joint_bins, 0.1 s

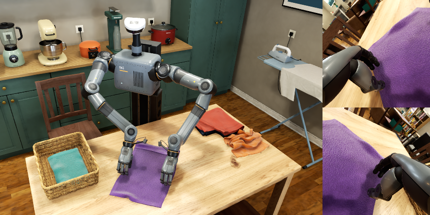R joints 79 6 -107 76 39 -61 109, 542 170 795, 0 0 -100, 100 7 0, 42, tips 17 17 123, 26 76 125, 6 76 125, -15 76 121. L joints 46 89 -95 105 8 -23 98, 517 397 793, 0 1 -100, -100 -7 0, 42, tips 17 -17 124, 26 -76 124, 6 -76 125, -15 -76 121. Torso joints 672. Base. Camera 1532 722 1915, -80 -29 -53, -36 93 3

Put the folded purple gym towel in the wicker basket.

126 126 126 124 127 130 129 113 128 128 128 128 128 128 128 128 128 128 128 128 124 125 130 124 124 129 131 112 128 128 128 128 128 128 128 128 128 128 128 128 128 128 128 128
